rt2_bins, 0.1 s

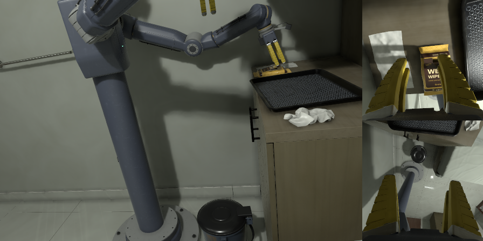R 450 -276 1228, 0 0 -100, -17 -98 0, 110. L 806 -9 951, 30 -8 -95, -26 -96 0, 70. Camera 269 -1250 1252, 2 93 -37, 98 -9 -18

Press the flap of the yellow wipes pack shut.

0 128 128 128 128 128 128 0 128 128 128 128 128 128 95
